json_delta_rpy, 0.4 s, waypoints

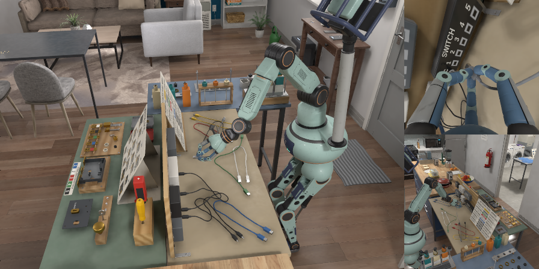R 592 215 970, 76 -10 -65, -64 8 -76, 7, tips 0 -6 145, 13 6 146, -13 7 146. Base. Camera 707 1479 1965, -8 -82 -57, -99 11 -2

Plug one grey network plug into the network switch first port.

{"arm": {"position": {"x": 48.0, "y": 35.4, "z": -22.7}, "rotation": {"roll": 0.6, "pitch": -0.2, "yaw": 6.3}, "grip": 0.00, "thumb": {"thumb_x": 0.0, "thumb_y": 2.0, "thumb_z": -1.0}, "index": {"index_x": -17.2, "index_y": -4.0, "index_z": -9.0}, "middle": {"middle_x": 16.9, "middle_y": -5.1, "middle_z": -10.0}}}
